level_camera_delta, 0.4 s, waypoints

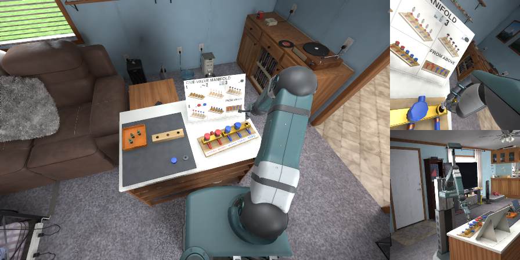R 336 782 628, 0 100 0, 30 0 95, 4, tips 15 36 124, 24 54 125, 6 56 126. Base. Head 0 56. Camera 1746, 0 83 56, 100 0 0

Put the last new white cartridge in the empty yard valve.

R517524505500502500496t500510497i499497499m500493497 E499500
